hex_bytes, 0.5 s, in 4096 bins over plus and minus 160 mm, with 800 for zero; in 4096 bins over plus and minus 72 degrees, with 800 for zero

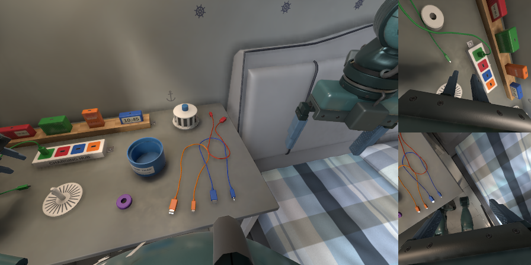R 237 252 228, 0 100 0, 99 0 -14, 110. L -479 374 274, -8 91 40, 45 -33 83, 30. Base. Camera 1249, 0 69 72, 100 0 0

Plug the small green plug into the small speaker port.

80080080080080080000083D6FE77380666747CBB4800800800
